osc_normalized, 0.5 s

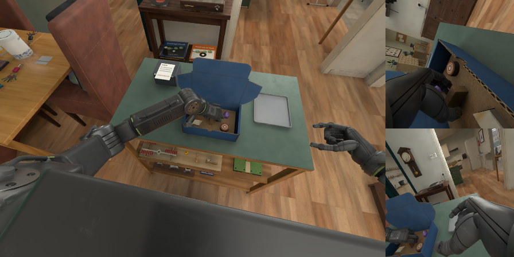R 390 -292 230, 23 85 -47, 97 -26 0, 35, tips 12 6 104, 12 72 105, 5 36 62, -9 34 56, -18 32 50. L 518 5 42, 43 4 -90, -1 100 5, 33, tips 13 -16 104, 20 -62 105, 6 -62 105, -8 -34 53, -19 -33 48. Base. Camera 117 12 629, 49 10 -87, 20 -98 0

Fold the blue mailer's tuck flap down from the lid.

[0.000, 0.000, 0.000, 0.000, 0.000, 0.000, 0.13, 0.000, 0.000, 0.000, 0.000, 0.000, 0.000, 0.000, 0.000, 0.000, 0.000, 0.000, 0.000, 0.000, 0.000, 0.000, -0.001, -0.001, 0.315, 0.000, 0.000, 0.000, 0.18, 0.000, 0.000, 0.000, 0.000, 0.000, 0.000, 0.000, 0.000, 0.000, 0.000, 0.000, 0.016, 0.003, 0.001, 0.016, 0.000, 0.000, 0.000]
